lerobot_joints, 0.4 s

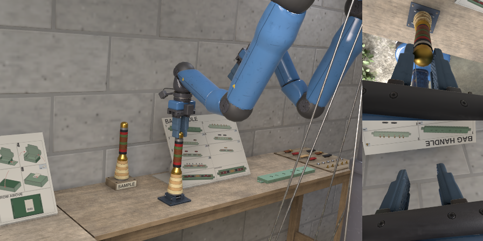R joints 1 16 129 1 -109 0, 557 -219 461, 59 0 -81, 0 100 0, 43. L joints -15 23 85 0 -108 -166, 552 86 259, 0 0 -100, -2 -100 0, 28. Torso joints 837. Base. Camera -514 1198 622, 68 -71 -20, -71 -70 8
{"right_j1.pos": 0.7, "right_j2.pos": 15.8, "right_j3.pos": 129.4, "right_j4.pos": 0.6, "right_j5.pos": -109.2, "right_j6.pos": -0.2, "right_grip.pos": 46, "left_j1.pos": -15.3, "left_j2.pos": 23.0, "left_j3.pos": 84.7, "left_j4.pos": 0.0, "left_j5.pos": -107.7, "left_j6.pos": -165.8, "left_grip.pos": 30, "t1.pos": 836.7, "forward.pos": 0.0, "left.pos": 0.0, "turn_left.pos": 0.0}

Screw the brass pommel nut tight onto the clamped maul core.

{"right_j1.pos": 0.7, "right_j2.pos": 15.8, "right_j3.pos": 129.5, "right_j4.pos": 0.7, "right_j5.pos": -109.2, "right_j6.pos": -0.2, "right_grip.pos": 46, "left_j1.pos": -15.3, "left_j2.pos": 23.0, "left_j3.pos": 84.7, "left_j4.pos": -0.1, "left_j5.pos": -107.7, "left_j6.pos": -154.3, "left_grip.pos": 41, "t1.pos": 836.7, "forward.pos": 0.1, "left.pos": 0.1, "turn_left.pos": 0.0}
